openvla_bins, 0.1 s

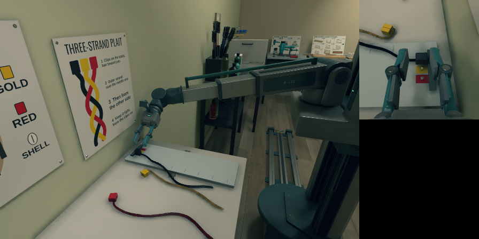R -157 87 815, -30 81 -50, -93 -14 34, 33. Base. Camera 1271, -2 -90 -43

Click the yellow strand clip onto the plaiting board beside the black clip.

136 122 115 138 116 119 88 128 128 128
